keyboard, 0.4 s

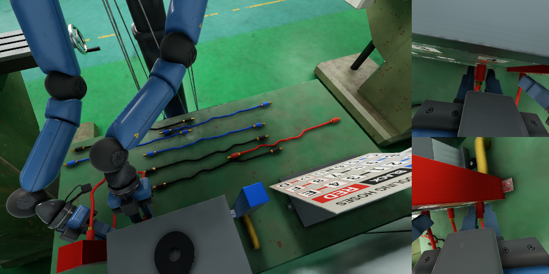R -305 605 17, 68 66 -32, -73 64 -24, 16. L -187 545 53, 15 86 -49, -96 0 -29, 24. Base. Camera 667, -3 87 50, 100 4 0

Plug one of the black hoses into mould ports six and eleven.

R> z13 L> z6 B -1 0 -0.1
